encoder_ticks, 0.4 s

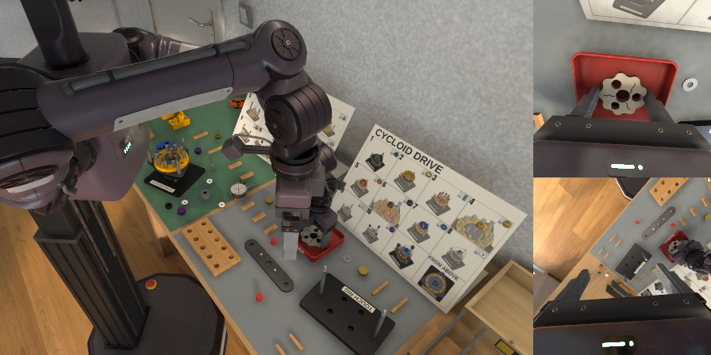R joints -31 146 46 95 -83 45 135, 485 -243 399, 0 0 -100, 0 100 0, 110. L joints 87 1 -123 56 -60 15 11, 563 39 18, 0 0 -100, 65 -76 0, 74. Torso joints 781. Base. Camera 472 -642 869, -5 73 -68, 100 6 0
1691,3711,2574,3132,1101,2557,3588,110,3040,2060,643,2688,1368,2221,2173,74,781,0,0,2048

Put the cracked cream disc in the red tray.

1692,3711,2574,3132,1101,2558,3588,110,3039,2060,643,2688,1369,2220,2173,89,781,0,0,2048
